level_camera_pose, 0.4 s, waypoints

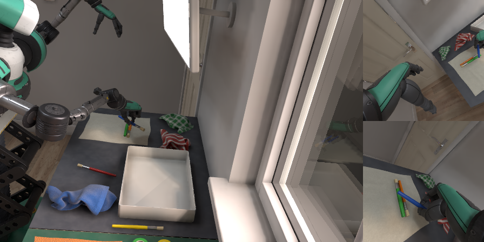R -132 723 1410, 15 97 18, 61 -24 76, 2, tips 16 35 124, 16 59 126, 7 45 62, -10 43 56, -22 42 51. L -312 428 1743, 0 100 0, -100 0 -5, 96, tips 15 12 123, 21 -106 124, 4 -106 125, -13 -107 122, -28 -104 102. Base. Camera 808, 6 44 90, 99 -13 0
R467681603515597518561476576002t500500500i500500500m500500500r500500500l500500500 L422607686500600500400500495096t500500500i500500500m500500500r500500500l500500500 B500500500

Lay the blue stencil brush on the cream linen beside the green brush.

R459683615535592517584461538000t501509497i501491497l501499501
